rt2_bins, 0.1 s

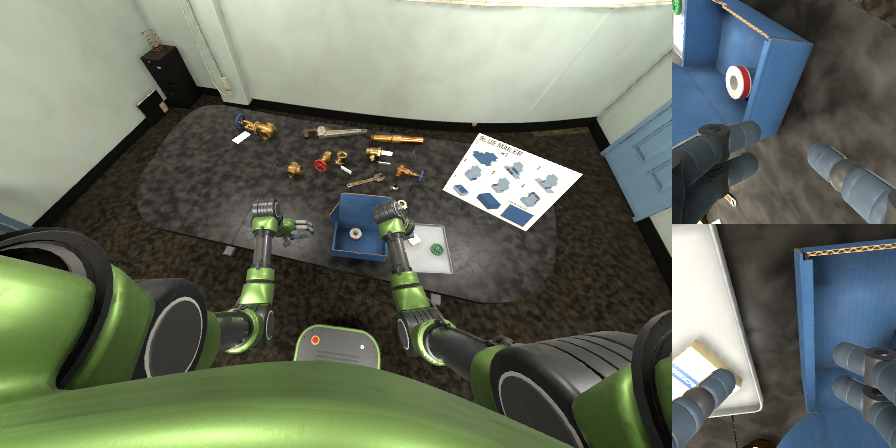R 543 -176 869, 16 0 -99, 0 100 0, 62, tips 0 -40 145, 12 39 147, -12 38 146. L 513 181 877, 25 -68 -69, -24 65 -72, 30, tips 0 24 146, 12 -23 147, -12 -24 147. Base. Camera 100 9 1695, 50 6 -87, 13 -99 0

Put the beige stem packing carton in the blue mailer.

0 129 113 128 128 132 132 129 128 128 128 128 128 128 128 128 128 128 128 128 128 128 128 194 128 128 128 128 128 128 128 128 128 128 128 128
